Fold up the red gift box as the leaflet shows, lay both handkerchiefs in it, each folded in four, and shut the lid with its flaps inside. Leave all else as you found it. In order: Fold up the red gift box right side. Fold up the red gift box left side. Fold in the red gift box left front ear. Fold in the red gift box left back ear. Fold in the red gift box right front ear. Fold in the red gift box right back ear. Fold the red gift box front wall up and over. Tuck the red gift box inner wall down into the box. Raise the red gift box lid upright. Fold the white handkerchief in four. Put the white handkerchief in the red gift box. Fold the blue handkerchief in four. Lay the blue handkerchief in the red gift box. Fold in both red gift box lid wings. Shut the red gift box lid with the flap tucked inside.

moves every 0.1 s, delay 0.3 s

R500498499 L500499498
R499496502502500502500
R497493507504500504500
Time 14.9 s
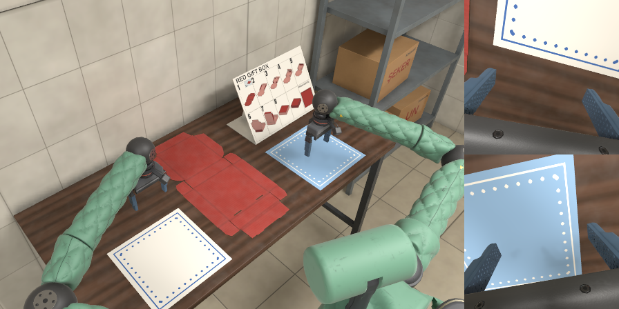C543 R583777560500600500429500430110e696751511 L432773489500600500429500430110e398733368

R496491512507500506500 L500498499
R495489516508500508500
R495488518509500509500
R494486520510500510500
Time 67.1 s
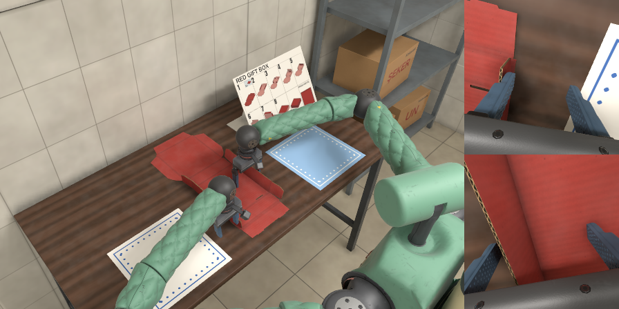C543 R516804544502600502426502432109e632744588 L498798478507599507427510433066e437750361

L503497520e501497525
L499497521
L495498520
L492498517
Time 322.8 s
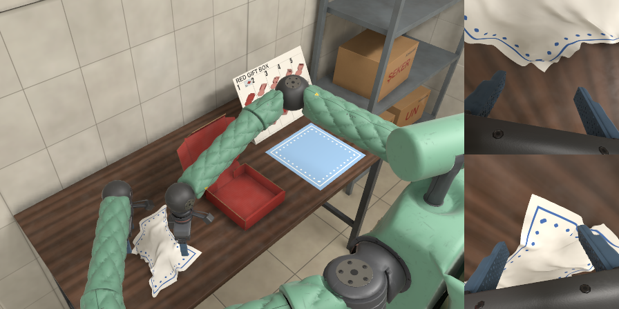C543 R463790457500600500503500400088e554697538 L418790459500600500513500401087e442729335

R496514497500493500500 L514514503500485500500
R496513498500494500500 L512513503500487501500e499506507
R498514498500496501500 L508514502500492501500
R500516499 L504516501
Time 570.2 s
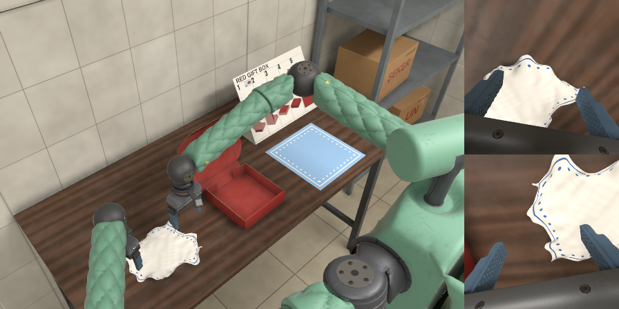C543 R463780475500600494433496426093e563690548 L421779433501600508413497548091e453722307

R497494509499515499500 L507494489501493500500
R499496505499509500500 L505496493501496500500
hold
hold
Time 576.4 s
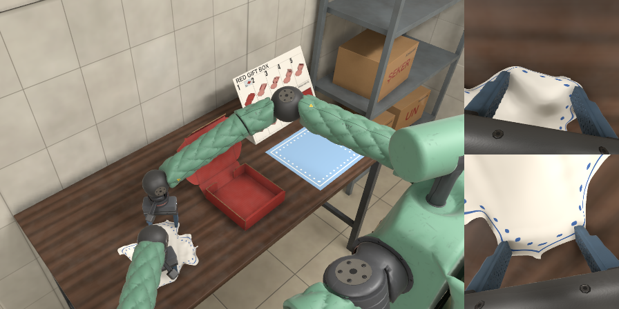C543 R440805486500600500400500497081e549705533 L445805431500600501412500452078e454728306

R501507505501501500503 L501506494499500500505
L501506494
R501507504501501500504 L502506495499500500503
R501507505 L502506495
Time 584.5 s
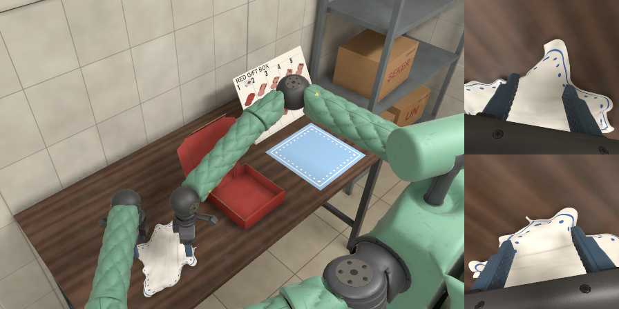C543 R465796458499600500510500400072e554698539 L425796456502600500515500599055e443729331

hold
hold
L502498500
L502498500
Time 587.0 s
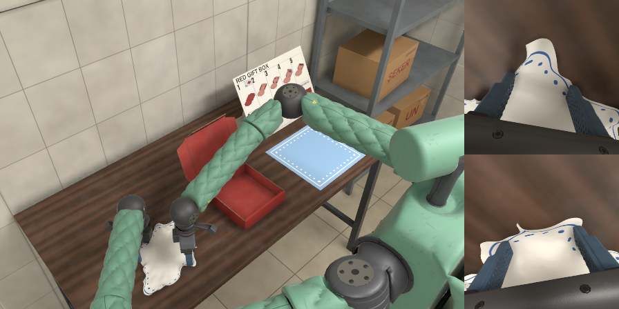C543 R465805457499600500513500401079e552705537 L425805459501600500518500598068e443734335

R505510501500500499504 L498508498500498500503
R506510501 L497508498
R506510501500501500503 L497508498500498501504
R506510502 L497508498500498501500
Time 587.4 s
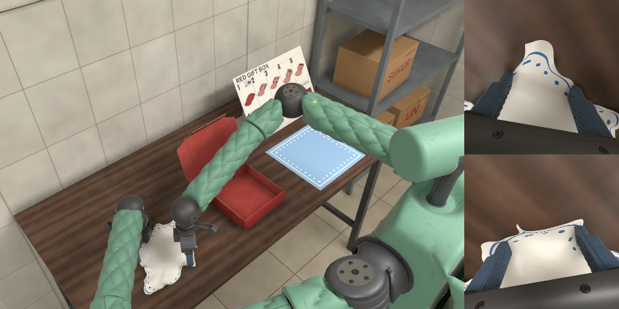C543 R466805457499600500512500401082e552705538 L424805459500600500515500599072e443734335

R506510502500501499504 L498508498500498501503
R506510501 L497508498500498501500
R506510501500500499504 L497508498500498500503
L497508498500498500500
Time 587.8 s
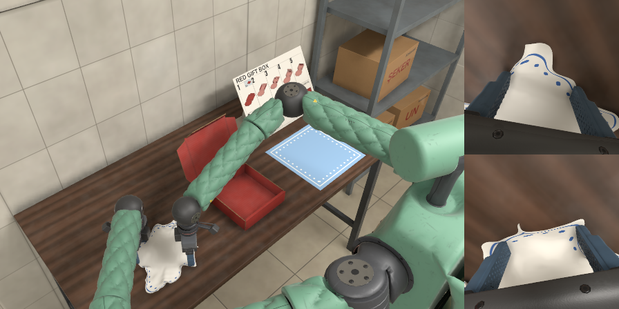C543 R466805457499600500512500401085e553704538 L423805459500600500513500599078e443734335

R506510501500501499503 L498508498500498501503
L498508498
R506510501500501500504 L498508498500499501504
R506510502 L497508498
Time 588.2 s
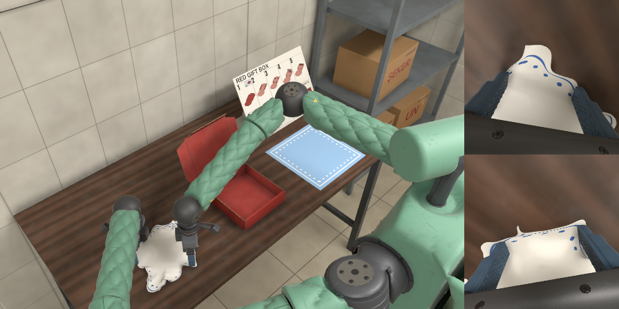C543 R467805458499600500511500401088e553704539 L422805459501600500510500599082e443734335

R506510502500500499504 L498508498500498500503
L497508498
R505510501500500499504 L498508498500499501504
R506510501 L498508498500499501500
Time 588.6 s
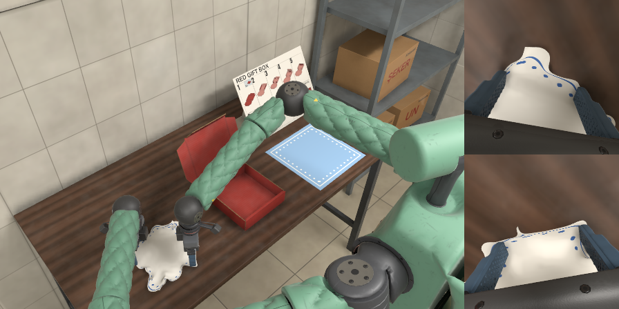C543 R468805458499600500510500401092e553704539 L422805458500600500509500600088e443734335

R506510501500501499503 L498508498500498501504
R506510501 L497508498
R506510501500501499504 L498508498500499500504
R506510501 L497508498500499500500
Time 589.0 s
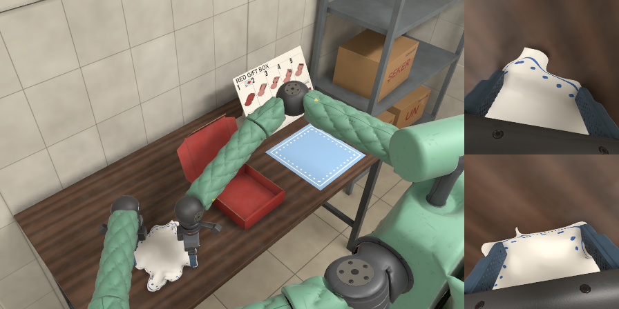C543 R468805458499600500510500401095e554704540 L421805458500600500507500600093e443734335

R506510501500500500503 L497508498500499501504
R506510501 L497508498500499501500
R506510502500500499503 L498508498500499501504
L498508498
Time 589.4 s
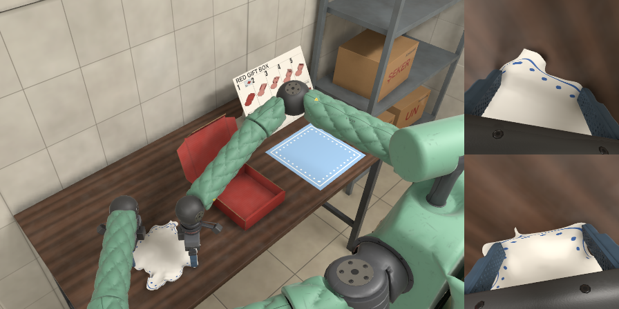C543 R469805458499600500509500400099e554704540 L420805458501600500505500600098e443734335

R505510501500501499504 L497508498500499501504
R506510502 L497508497e499500504
R506510501500501499503 L497508498500498500504
R506510501 L497508498
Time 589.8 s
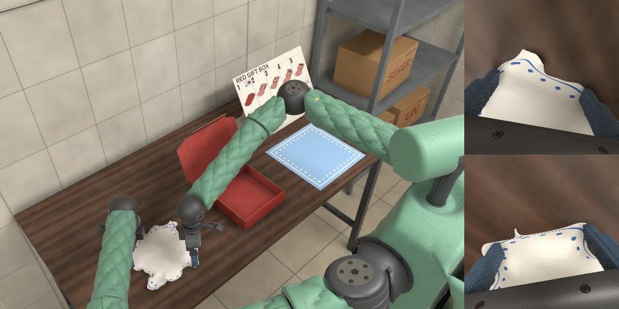C543 R470805459499600500509500400102e554704540 L419805458500600500504500600103e443734335

R506510501500500499503 L497508498500499501504
R506510501
R506510501500501499503 L498508498500499501500
R506510502 L497508498
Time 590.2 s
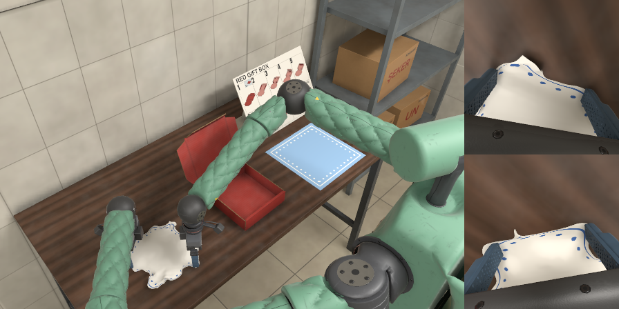C543 R470805459499600500508500400106e555704541 L418805458501600500502500600108e443733336

L497508498500499501500
R505510501 L498508498
hold
hold
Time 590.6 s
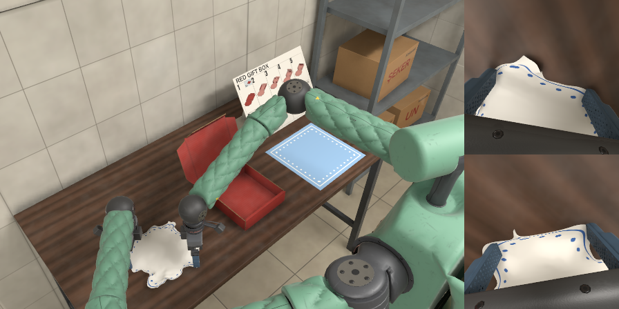C543 R471805459499600500507500400108e555703541 L417805458501600500501500600109e443733336

R503510501500500499497 L500508498
R502510501500500499495 L502508498500500501497
R500510500 L503508498
R499510500500500500497 L504508499500500500497
R498510500500500500500 L506508499
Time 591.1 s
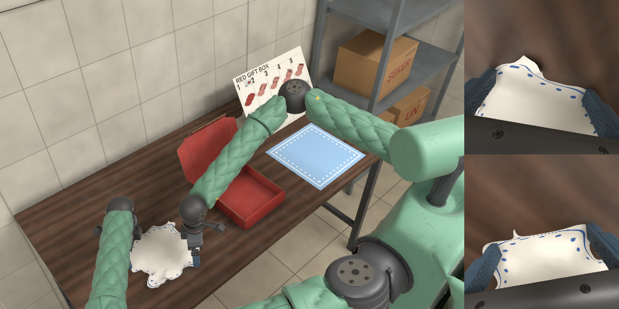C543 R471805459499600500508500400104e555703541 L417805458500600500501500600109e443733335

R498510500 L506508499
R498508500 L505505499
R499505500 L504502499
R500503500 L503499499
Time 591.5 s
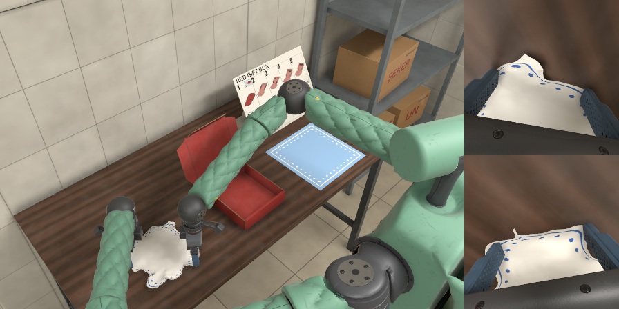C543 R470805459500600500508500400100e555704541 L418805458500600500501500600103e443733335

R501502500 L503498499500500500503
R502500500 L503496499500500500503
R502498500 L503494499500500500503
R502494500 L502490500500500500497
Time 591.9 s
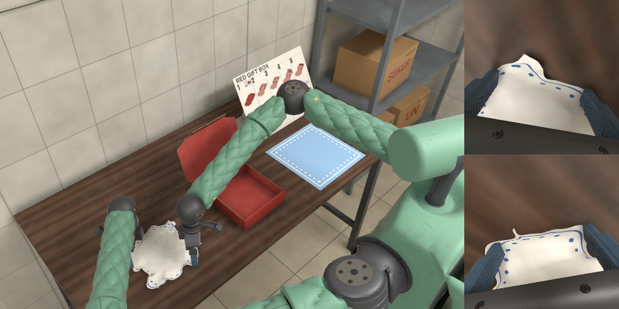C543 R470805459500600500508500400100e555704541 L418805458500600500501500600103e443733335

R502488501500501500500e498496497 L502487499500499501500
R500483504500506500500 L503484495501494500500
R498480507499512500500 L504482490501489500500
R497479509499515500500 L504481487501485499500
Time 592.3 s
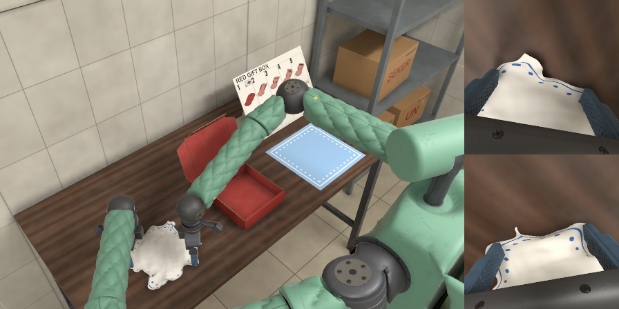C543 R470804459500600500507500400100e555703541 L418803457500600500501500600103e443732334

R497479511499516500497 L504481486501484499500
R497480511499517500500 L504482485501484499497
R496480512499518500500 L504481485501483499496
R496480512499518499500 L504482484501482499500
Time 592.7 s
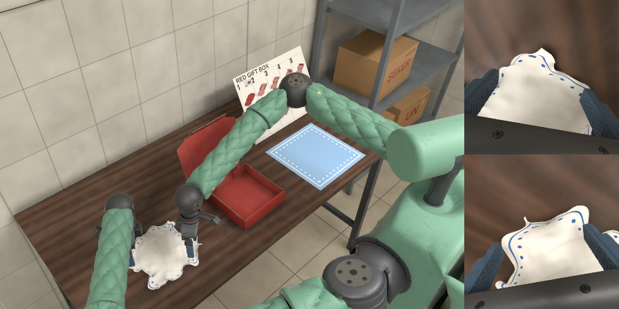C543 R468796462500600499491499400100e557698542 L419796453501600501484499599103e444730330

R496482511499518499500 L505483484501482499500
R496484511499518500500 L505484484501482499500e505494486
R496485512499519500497 L505485484501482499497e505493486
R496486513499519500500 L504486483501482499500
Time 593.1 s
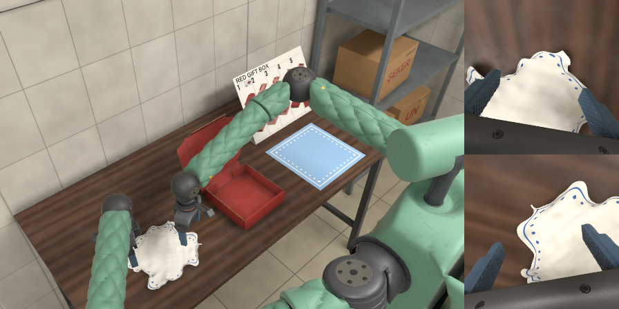C543 R466788468501600498466498406097e560694545 L421789447501600503461498592099e446728322

R496487512498519499500 L504487483501482498500
R496487512498518500500 L504487484502482498500
R496489511499517500497e499497498 L504489484501482499497
R496490511499517500500 L505490484501482499500
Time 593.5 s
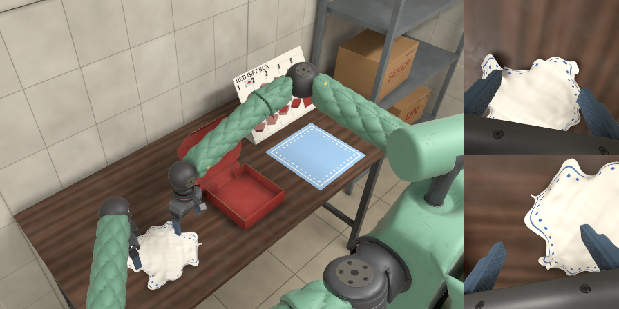C543 R464783472500600496442497419094e562690546 L422783440502600505438497578096e449724315

R496490510499517499500 L505490484501483499500
R497493511499516499500 L504491485501483499500
R498494510499514500500 L504492486501484499497
R499496507500509500500 L504493487501485499500
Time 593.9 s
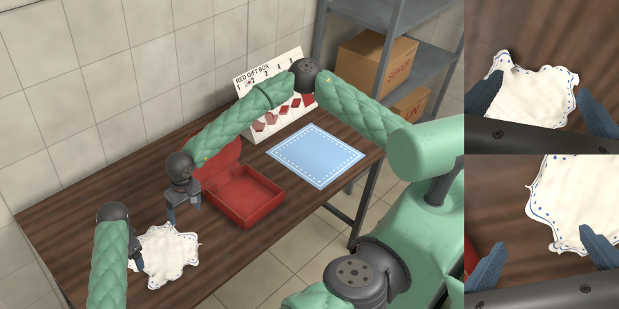C543 R462778477499600494423496436091e564687547 L423779433502600508420497560093e453723307

L503494488501487499500
R501499499 L502496492500492500500
L502498497500497500500
hold
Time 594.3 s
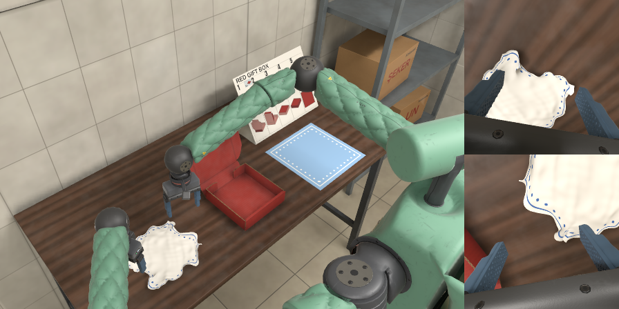C543 R460777480499600493413496450091e565686548 L425776428502599510408497540090e456721300

hold
hold
hold
R502498499 L502498499
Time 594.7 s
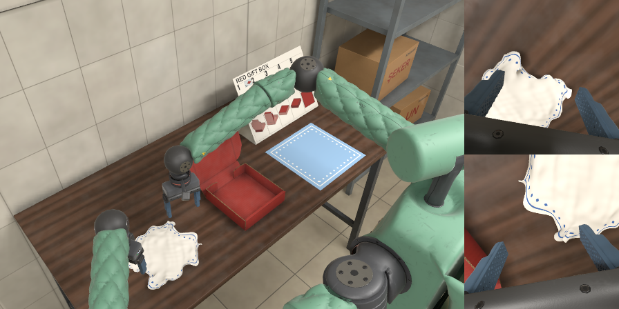C543 R460777480499600493414496450091e565686548 L425776426501599510407498535090e458720299

R503498499
R502498499
hold
hold
hold
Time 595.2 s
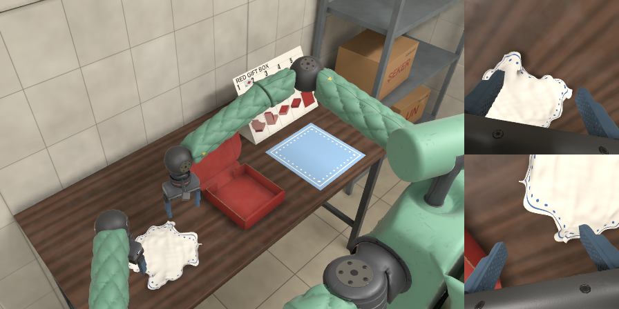C543 R461777480499600493414496450091e565686548 L425776426501599510407498536090e458720298

R502496500 L502496500
R502491500e495498497 L502491500e497493505
R502483500e495489497 L501482500e497484505
R502475500e495483497 L501475500e497477505
R502471500e495482497 L502471500e497478505
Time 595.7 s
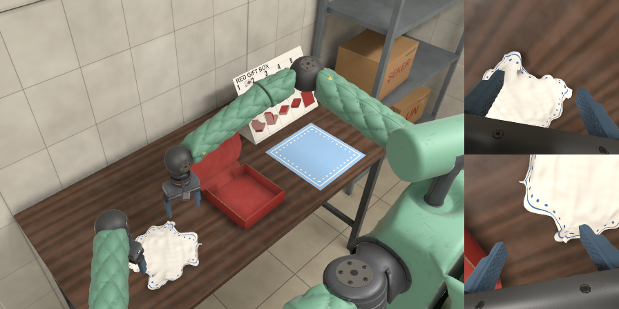C543 R461776480499600493414496450091e565686548 L425776426501599510407498536090e458720298

R501470500e495481497 L502469500e497478505
R501471500e495481496 L501471500e497478505
R501476499e495485496 L501477500e497480505
R501481499e494488497 L501481500e497483505
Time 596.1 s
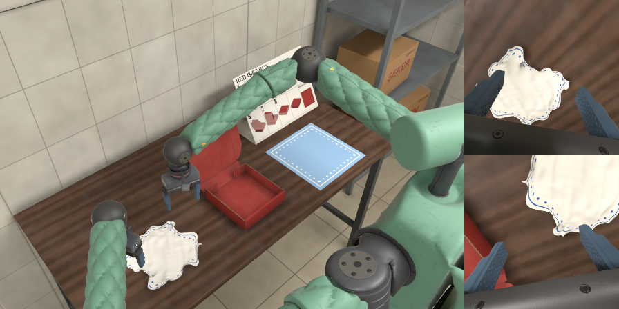C543 R461766480499600493414496450091e565677548 L425765426501599510407497536090e458712298

R501479500e494486497 L502478500e497482505
R502479500e495485497 L502478500e497480504
R502482500e494488497 L502482500e497481505
Re494496497 Le496490504
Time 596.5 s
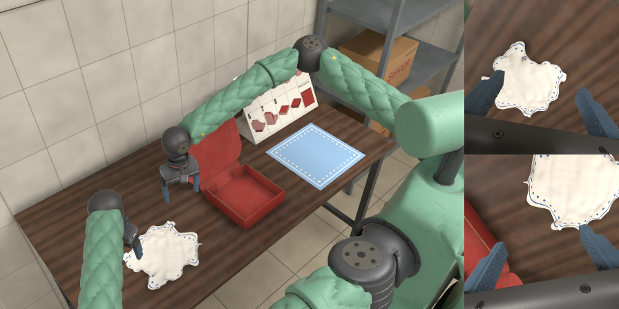C543 R461757480499600493414496450091e565668548 L425756426501599510407498536090e458703298

hold
L501499500
hold
hold
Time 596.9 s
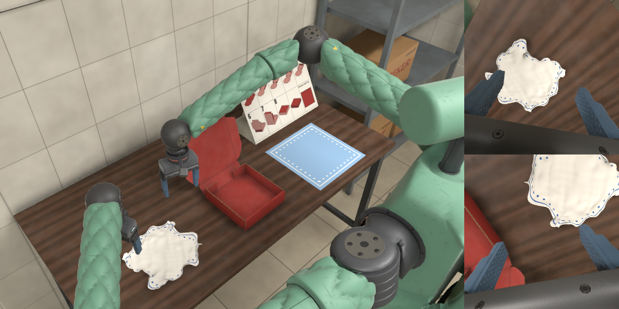C543 R461752480499600493414496450091e565660548 L425751426501599510407498536090e458695298

hold
B495503500
B485509501
R502497498 B473517501
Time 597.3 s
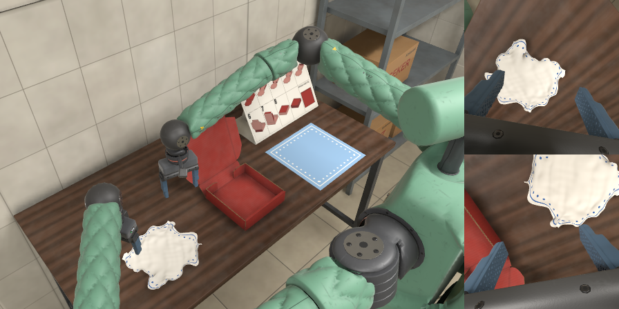C543 R460752480499600493414496450091e565661548 L425751426501599510407498536090e458695298

B463523501
B453529500
B447532501
B445534501
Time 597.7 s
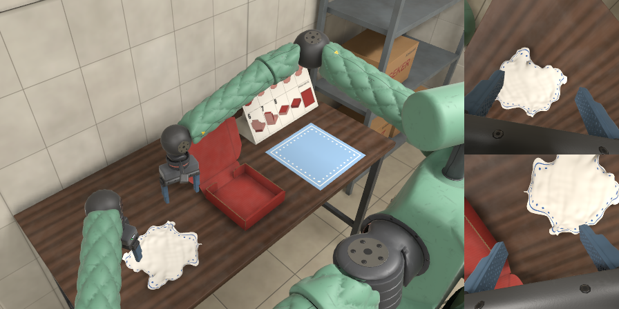C543 R462752472500600493414496450091e566660541 L427751418501600510407498535090e460695291

L501499504 B444534502
B447532502
B453528502
B460525502
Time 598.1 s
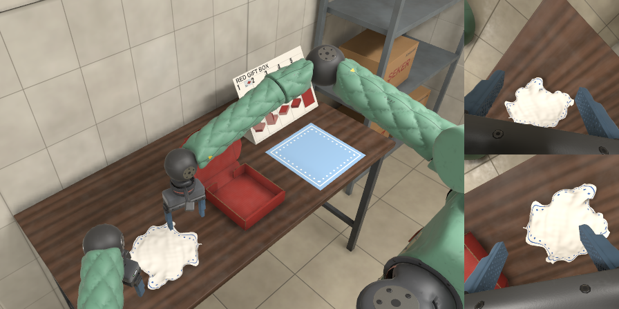C543 R468751445499600493414496449091e571660518 L433751391501599510406497535090e466695267

B470518501
B481511501
hold
hold
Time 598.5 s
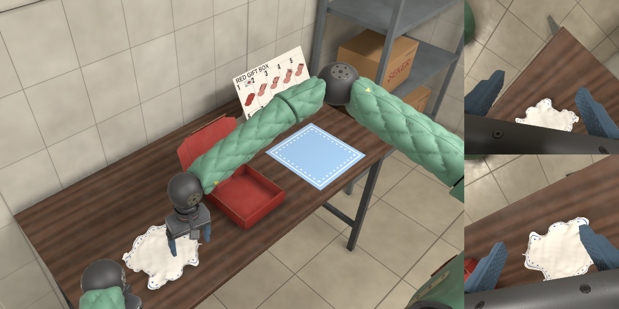C543 R473751424499600493414496449091e576661495 L437751370501599510406498535090e470695245

hold
hold
hold
hold
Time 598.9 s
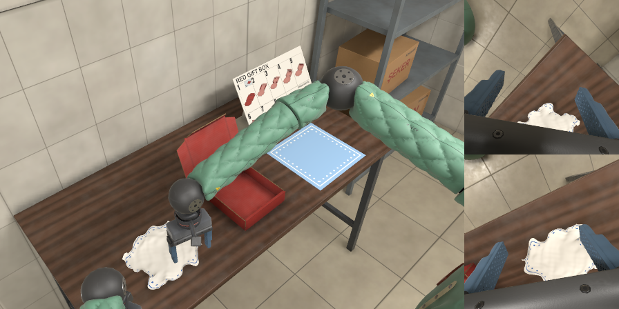C543 R473752421500600493414496449091e578661490 L438751367501599510406498535090e472695240

hold
hold
hold
R502499500
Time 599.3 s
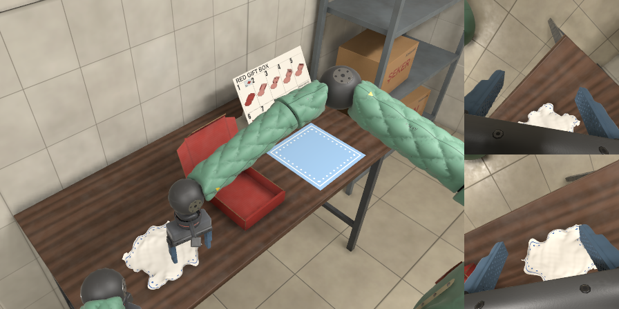C543 R473751420499600493414496449091e577660490 L438751366501599510406498535090e473695239

R502498497499500500500 L502498499
R502498494497501501500
R503499490495503501500e496510499
R504500486492505501500e497510500
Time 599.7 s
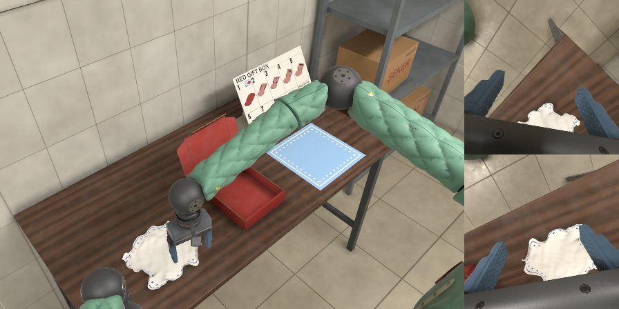C543 R473752421500600493414496449091e577660490 L438751367501599510406498535090e472695239

R504500482489506502500e499510502
R504500479487508502500e501514505
R504498475485510502500e501517506
R505496472482511501500e502519507
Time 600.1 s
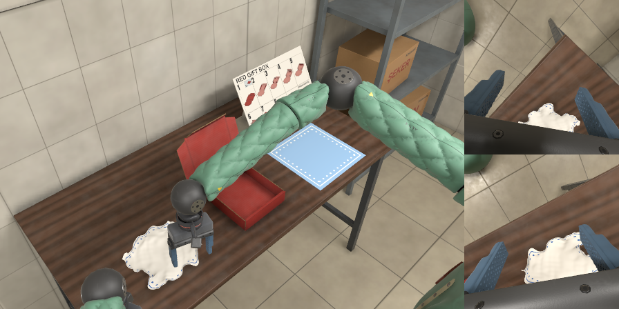C543 R474752416498599484412491454091e578661491 L438751366501599510406498535090e473695239

R505493470480513501500e503521508
R504489468477515500500e505523510
R504485467475517499500e507522511
R503482469474519498500e508525512
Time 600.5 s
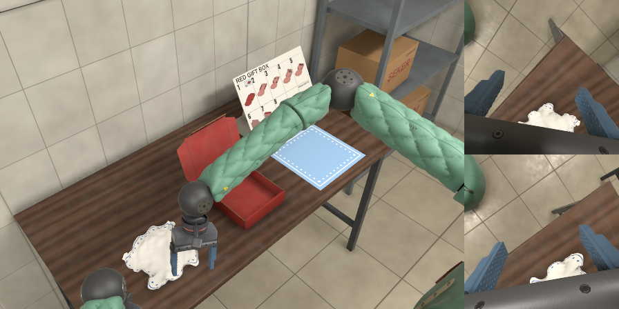C543 R475752406492593463406481470091e580665494 L438751366501599510406498535090e473695239

R502478471472521497500e510526513
R500473475470523496500e512526514
R499471480469524494500e514529515
R498469487469524492500e512531513
